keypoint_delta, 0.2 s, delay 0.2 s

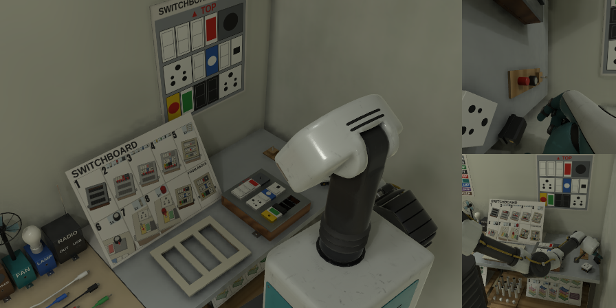R 312 988 1254, 21 72 66, -95 0 30, 34, tips 15 13 125, 15 81 126, 6 43 74, -10 40 66, -21 39 60. Base. Camera 1051, 0 63 78, 100 0 0

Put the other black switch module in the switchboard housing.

R498509498506494504497493506t500500500i500500500m500500500r500500499l500500500 B500500500
